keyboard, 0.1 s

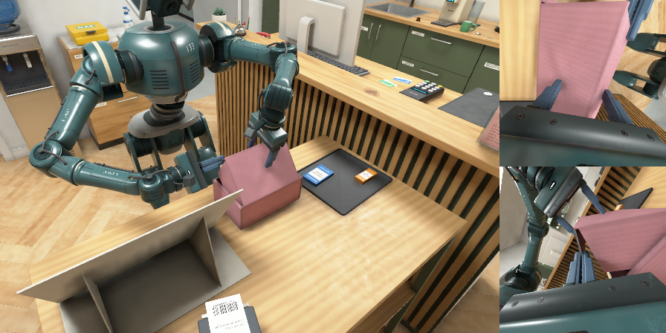R -75 563 731, 81 -1 58, 40 74 -55, 2. L 41 552 755, -17 97 19, -58 -26 77, 77. Base. Camera 728, 1 62 78, 100 -2 0

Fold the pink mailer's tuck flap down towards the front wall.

R> d1 f1 s1 k1 l1 x2 L> f1 s1 x2
